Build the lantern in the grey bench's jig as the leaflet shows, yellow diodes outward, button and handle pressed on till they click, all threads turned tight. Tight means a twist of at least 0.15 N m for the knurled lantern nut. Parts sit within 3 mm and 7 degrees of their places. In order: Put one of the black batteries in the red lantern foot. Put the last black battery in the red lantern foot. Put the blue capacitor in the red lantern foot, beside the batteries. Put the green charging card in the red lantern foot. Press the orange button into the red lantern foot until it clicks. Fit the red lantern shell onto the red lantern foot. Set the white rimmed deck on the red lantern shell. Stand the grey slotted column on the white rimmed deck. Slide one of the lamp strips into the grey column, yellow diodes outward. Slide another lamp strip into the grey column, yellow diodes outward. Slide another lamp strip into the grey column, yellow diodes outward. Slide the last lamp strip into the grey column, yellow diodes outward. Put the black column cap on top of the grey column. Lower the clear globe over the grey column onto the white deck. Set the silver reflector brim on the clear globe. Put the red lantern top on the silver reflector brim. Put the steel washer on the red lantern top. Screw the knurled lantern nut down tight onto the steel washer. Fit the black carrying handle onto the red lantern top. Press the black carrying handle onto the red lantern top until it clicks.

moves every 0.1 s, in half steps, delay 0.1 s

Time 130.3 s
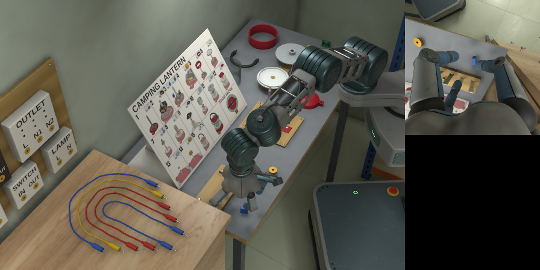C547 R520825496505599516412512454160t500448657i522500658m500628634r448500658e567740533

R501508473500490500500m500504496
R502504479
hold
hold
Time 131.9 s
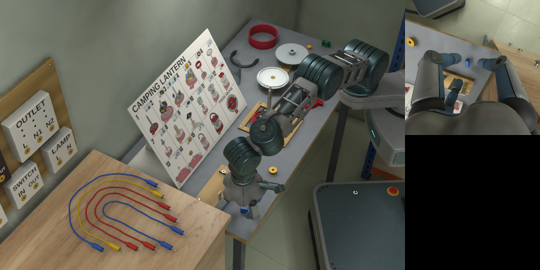C547 R520826492504599516414512451137t500456658i529500660m500612647r453500658e567742529

Rt500506500i508500502m500504497r505500500
Ri508500502r505500500
Ri508500502r505500500
Ri508500502m500503498r505500500
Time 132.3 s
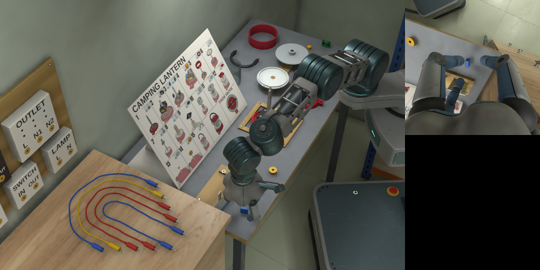C547 R520826492504599516414512450130t500463658i537500662m500612647r459500658e567742529

Ri508500501
Ri508500501
Ri508500501
Ri508500501
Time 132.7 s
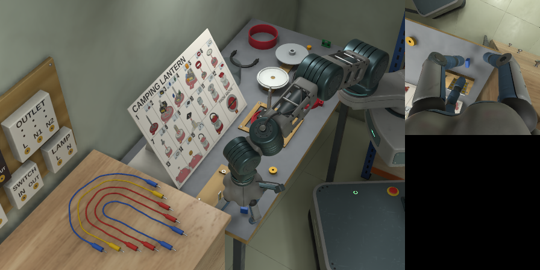C547 R520826492504599516414512450130t500463658i546500664m500612648r463500658e567742529

Ri508500501
Ri508500500m500503498
Ri508500500
Ri508500500
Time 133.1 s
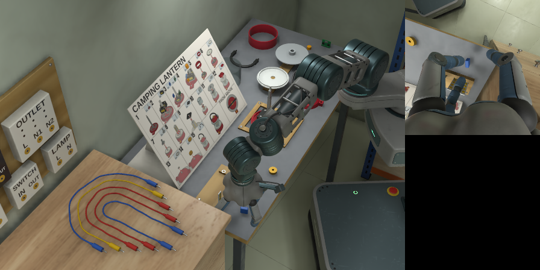C547 R520826492504599516414512450130t500463658i555500664m500612648r463500658e567742529

Ri508500500
Ri508500500
Ri508500499m500503498
Ri508500499
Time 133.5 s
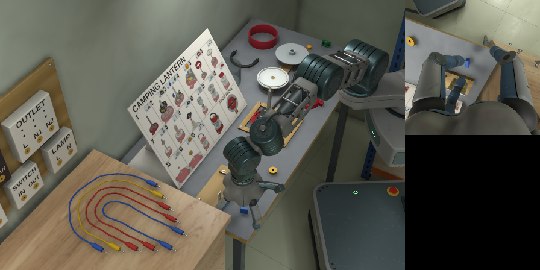C547 R520826492504599516414512450130t500463658i564500664m500612648r463500658e567742529

Ri508500499
Ri508500499
Ri508500499
Ri508500498
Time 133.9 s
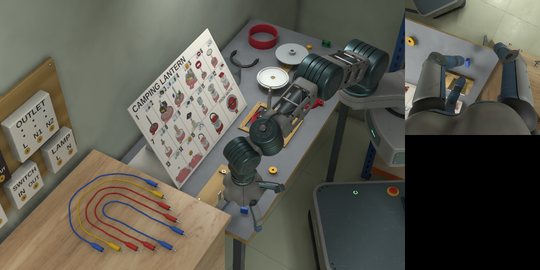C547 R520826492504599516414512450130t500463658i573500663m500612648r463500658e567742529

Ri508500498
Ri508500498
Ri508500498
Ri508500498
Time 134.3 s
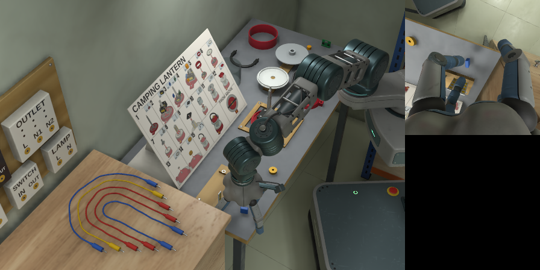C547 R520826492504599516414512450130t500463658i582500661m500612648r463500658e567742529

Ri508500497
Ri508500497
Ri508500497m500502498
Ri508500497
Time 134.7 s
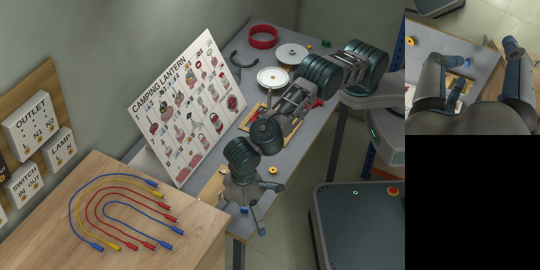C547 R520826492504599516414512450130t500463658i591500658m500612648r463500658e567742529

Ri508500497
Ri508500496m500503498
Ri508500496
Ri508500496
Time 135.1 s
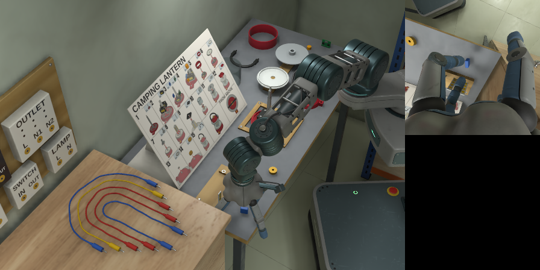C547 R520826492504599516414512450129t500463658i600500655m500611648r463500658e567742529

Ri508500496
hold
hold
Ri503500498
hold
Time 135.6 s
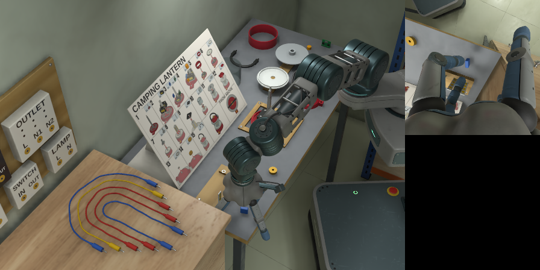C547 R520826492504599516414512450129t500463658i610500650m500611648r463500658e567742529

Ri503500498
Ri503500498
hold
Ri503500498
hold
Ri503500498
hold
Ri503500498
hold
Ri503500498
hold
Ri503500498
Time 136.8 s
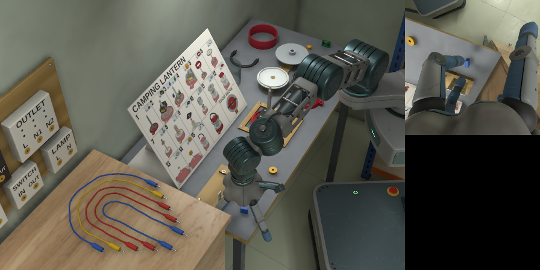C547 R520826492504599516414512450129t500463658i618500644m500611648r463500658e567742529

hold
Ri502500498
Ri502500498
Ri502500498
Ri502500498
Ri502500498
Ri502500498
Ri502500498
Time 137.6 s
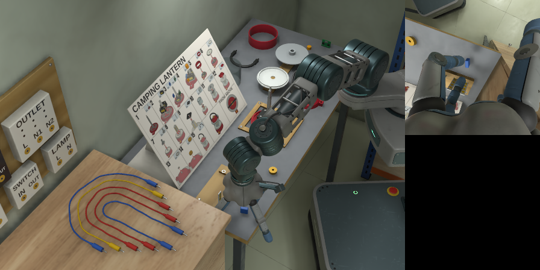C547 R520826492504599516414512450129t500463658i622500640m500611648r463500658e567742529

Ri502500498
Ri502500498
Ri502500498
Ri502500498
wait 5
Rm500493505
hold
Rm500493504
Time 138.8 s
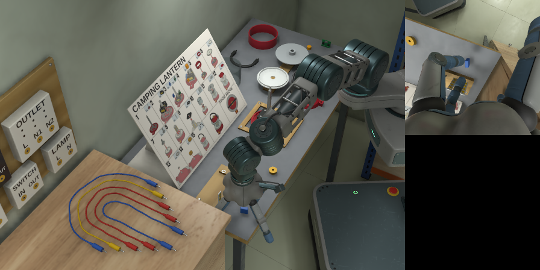C547 R520826491504599516414512450127t500463658i626500636m500609649r463500658e567742529

hold
hold
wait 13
Rm500493503
Rm500486506
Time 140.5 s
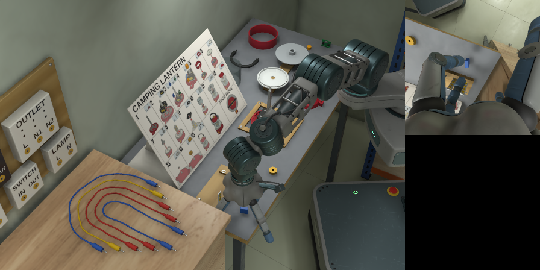C547 R520826492504599516415512449122t500463658i626500636m500604652r463500658e567742529

Rm500482507
Rm500482507
Rm500482505
Rm500482504
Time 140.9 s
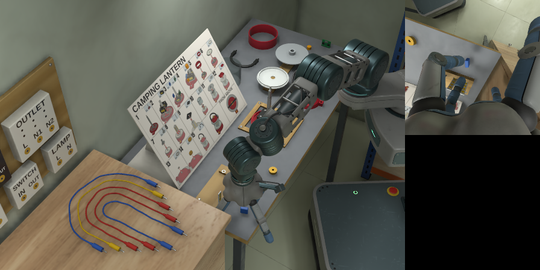C547 R520826491504599516415512449103t500463658i626500636m500585660r463500658e567742529

Rm500482504
Rm500481502
Rm500481501
Rm500481501
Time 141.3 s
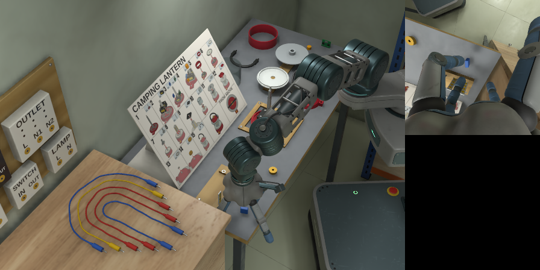C547 R520826491504599516415512449082t500463658i626500636m500564664r463500658e567742529

Rm500482499
Rm500482498
Rm500482498
Rm500482497
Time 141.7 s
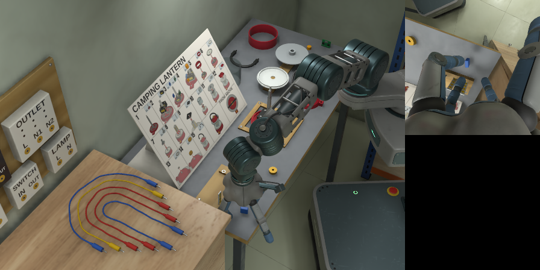C547 R520826492504599516415512449061t500463658i626500636m500543663r463500658e567742529

Rm500484496
Rm500489496
Rm500492496
hold
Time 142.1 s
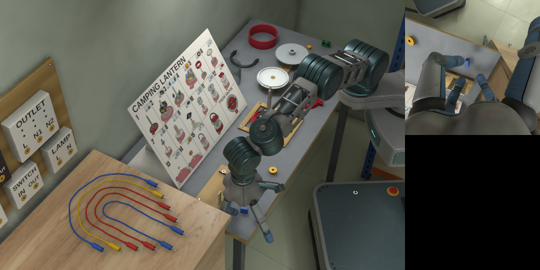C547 R520826491504599516415512449044t500463658i626500636m500525659r463500658e567742529

hold
R500514500
R500528500498500500500
R498538502
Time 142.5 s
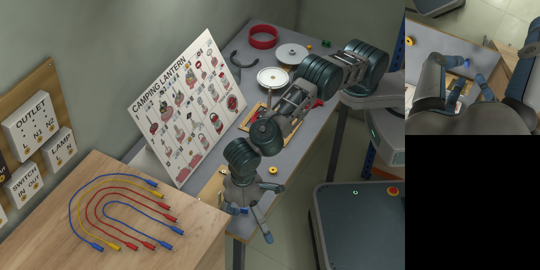C547 R520828491504599516415512449040t500463658i626500636m500522657r463500658e567743529

R498540502
R500534500
R502524500
hold
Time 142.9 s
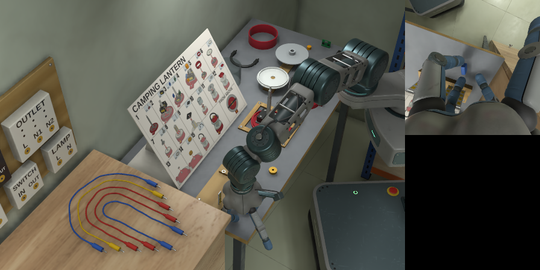C547 R520836492504599515415511449040t500463658i626500636m500522657r463500658e565746529

hold
R500500500
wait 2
Rt500505501r503500501
hold
Rt500506501r503500501
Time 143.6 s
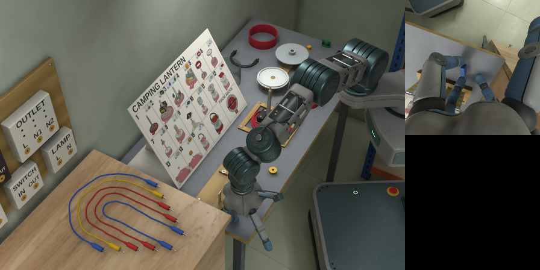C547 R520836492504599515415511449038t500465658i626500636m500522657r464500658e565747529

Rt500507499r504500500
Rt500508499r504500500
Rr505500500
Rr505500499
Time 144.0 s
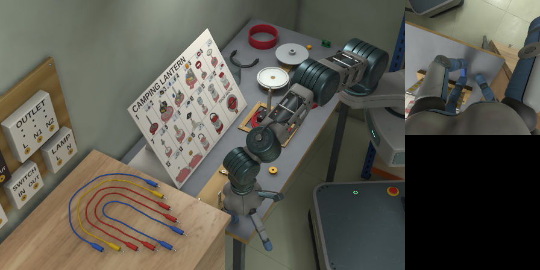C547 R520836492504599515415511449030t500474658i626500636m500522657r469500659e565747529

Rr505500499
Rt500502499r506500499
Rr506500499
Rt500503499r506500498
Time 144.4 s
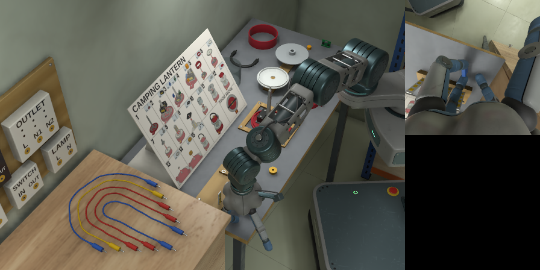C547 R520836492504599515415511449028t500475658i626500636m500522657r472500659e565747529

Rt500503499r507500497
Rr508500497
R500490500500502500500t500504499
R500472502
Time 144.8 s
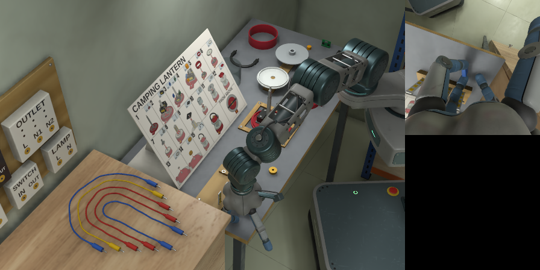C547 R520836492504599515414511449028t500475658i626500636m500522657r473500658e565747529

R504454522500502500500
R510440553500504500500e514452554
R516438585500508500500e519442580
R522448608500512500500
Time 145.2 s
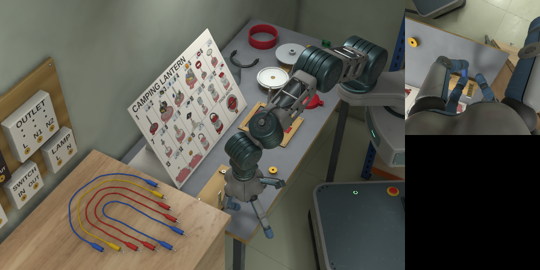C547 R521826499504599515413511452028t500476658i626500636m500522657r473500658e567740534

R524462618500512498500
R525470623500514498500
R526478625500514498500
R528486627502514498500
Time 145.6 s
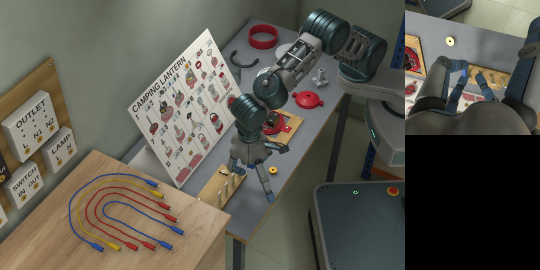C547 R526819523505599514409510460028t500476658i626500636m500522657r473500658e573727555

R528494627502514498500
R526502627502514498500
R526512625500514498500
R523520624500514500500
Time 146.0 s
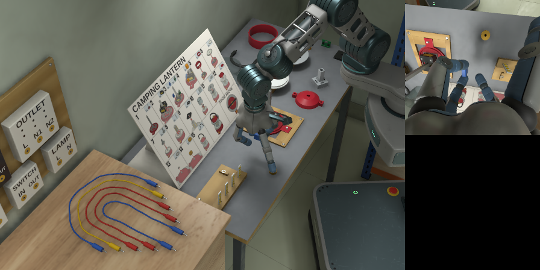C547 R532818550507599513406511469028t500476658i626500636m500522657r473500658e580719573

R524532614500512500500e521498567
R520548596502508500500e509508549
R515556566502506498500
R506550529
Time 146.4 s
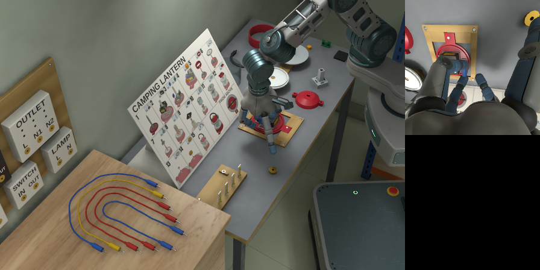C547 R537826572508599513403511476027t500476658i626500636m500522657r473500658e584717587

R501532508500502500500
R500514502
hold
hold
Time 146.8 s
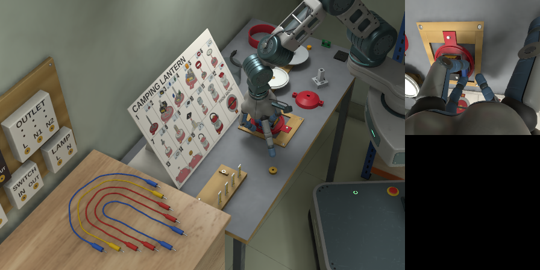C547 R537832574508599513403511478027t500476658i626500636m500522657r473500658e581720588

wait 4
R502502498500498498500
hold
R502502498
R500502500502500500500
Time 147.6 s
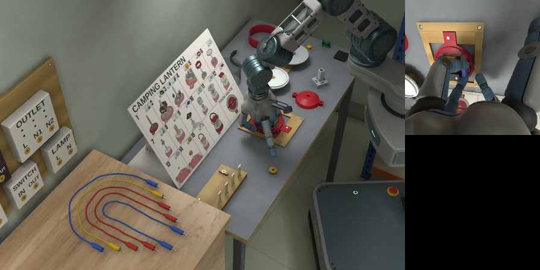C547 R537832574509599513403512477027t500476658i626500636m500522657r473500658e581720587

R500504500
R500506500
R500506500
R500504500
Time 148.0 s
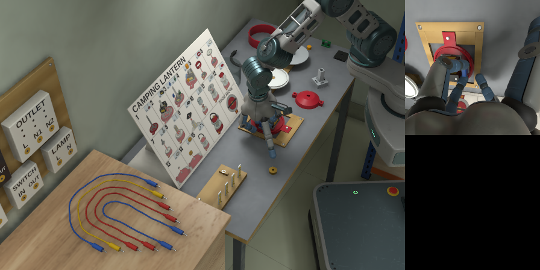C547 R537833574509599514403512477027t500476658i626500636m500522657r473500658e580720587

hold
hold
hold
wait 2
R500502500498498500500
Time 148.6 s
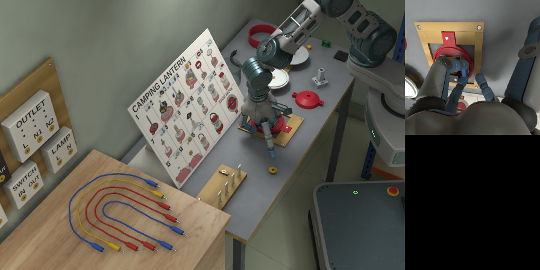C547 R537834574509599514403512477027t500476658i626500636m500522657r473500658e580720587

R500504500
R502506500498498500500
R500506500
hold
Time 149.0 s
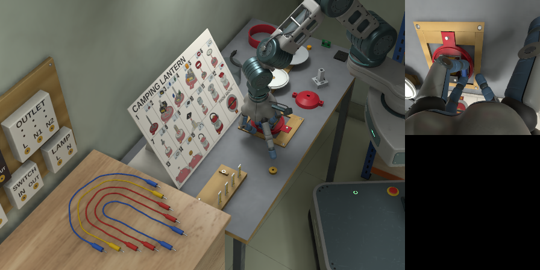C547 R537834574509599513404512476028t500476658i626500636m500522657r473500658e580721587

R500502500
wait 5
Rt500496499r497500499
hold
Rt500496499
Rt500496499r496500500
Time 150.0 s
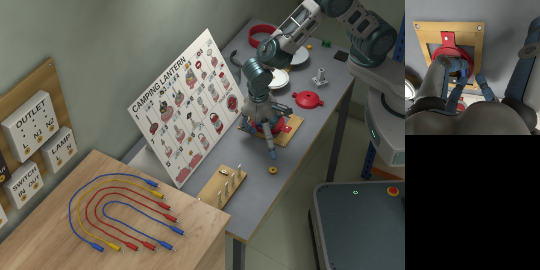C547 R537835574509599513404512475030t500473657i626500636m500522657r471500658e580721587

Rt500494500r494500501
Rt500492501r493500502
Rt500490503r496500502
Rt500492503r499500501
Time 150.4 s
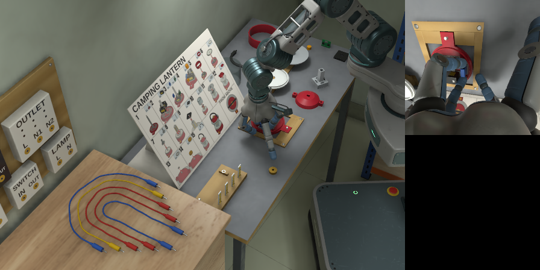C547 R537835573509599513404512475035t500469656i626500636m500522657r467500658e580721587

Rt500495503r502500501
Rt500498502r503500500
Rt500500502
Rt500501501
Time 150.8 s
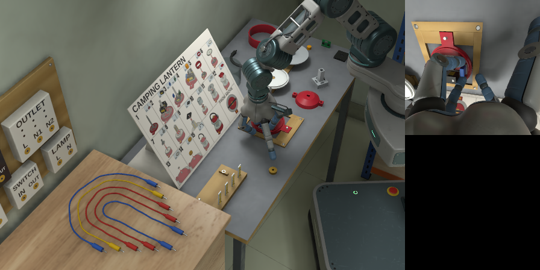C547 R537834573509599513404512476037t500466659i626500636m500522657r467500659e580721587

Rt500501500r501500499
Rt500500499
Rt500497498
R500496502
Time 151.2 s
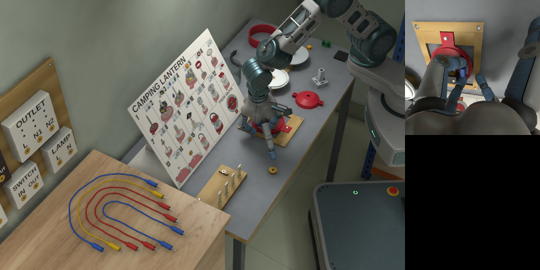C547 R537835573509599513404512476034t500469658i626500636m500522657r469500658e580721587

R500480502t500495499
R502466502t500495500
R502464500t500496501
R500472500t500500502
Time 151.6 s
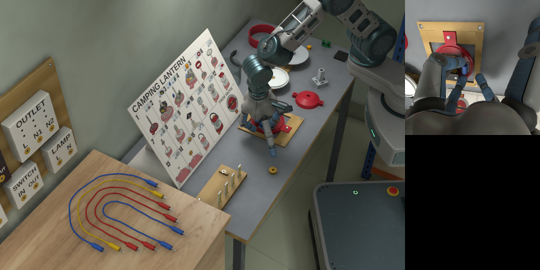C547 R537831574509599513404512476038t500465657i626500636m500522657r469500658e582719588

R500486500t500502501r499500500
Rt500504500
R500500500
hold
Rt500505500m500503500r504500500
